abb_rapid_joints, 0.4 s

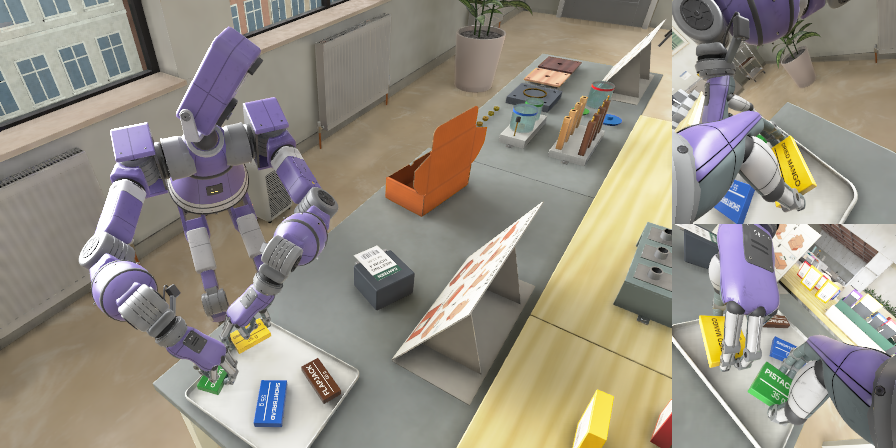R joints 113 25 -53 55 78 -73 -29, 716 -134 61, 0 0 -100, 64 77 0, 45, tips 15 16 124, 23 76 125, 7 76 125, -10 40 59. L joints 110 10 -51 62 77 -80 -36, 639 -41 62, 0 0 -100, -21 98 0, 80, tips 15 -1 125, 24 -96 126, 6 -95 125, -10 -41 57. Torso joints 227. Base. Camera 1363 -93 925, -73 28 -62, 39 92 -3
T_ROB_R: MoveAbsJ [112.8,24.8,-52.8,54.9,77.9,-72.9,-29.4], vmax, fine, tool0;
T_ROB_R: g_MoveTo 45.1;
T_ROB_R: Set_thumb [15.3,15.7,124.1];
T_ROB_R: Set_index [23.5,75.9,125.2];
T_ROB_R: Set_middle [6.7,75.7,125.2];
T_ROB_R: Set_ring [-9.8,40.3,58.5];
T_ROB_L: MoveAbsJ [109.8,9.6,-51.3,62.1,77.5,-80.0,-36.3], vmax, fine, tool0;
T_ROB_L: g_MoveTo 79.8;
T_ROB_L: Set_thumb [15.0,-0.7,124.8];
T_ROB_L: Set_index [24.1,-95.6,126.0];
T_ROB_L: Set_middle [6.3,-95.4,125.3];
T_ROB_L: Set_ring [-9.6,-41.0,57.4];
Set_torso [227.5];
Set_base [0.0,0.0,0.0];

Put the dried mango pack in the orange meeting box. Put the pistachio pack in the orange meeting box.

T_ROB_R: MoveAbsJ [119.2,25.5,-49.8,55.9,82.2,-83.4,-33.8], vmax, fine, tool0;
T_ROB_R: g_MoveTo 30.1;
T_ROB_R: Set_thumb [16.0,27.1,122.5];
T_ROB_R: Set_index [22.8,69.7,124.3];
T_ROB_R: Set_middle [5.7,70.7,124.2];
T_ROB_R: Set_ring [-9.8,41.3,57.4];
T_ROB_L: MoveAbsJ [115.9,11.9,-48.5,66.3,81.4,-87.8,-32.6], vmax, fine, tool0;
T_ROB_L: g_MoveTo 65.2;
T_ROB_L: Set_thumb [15.2,-12.2,125.6];
T_ROB_L: Set_index [23.8,-90.3,126.8];
T_ROB_L: Set_middle [6.2,-89.0,125.2];
T_ROB_L: Set_ring [-10.6,-41.9,56.4];
Set_base [-0.1,0.1,0.0];
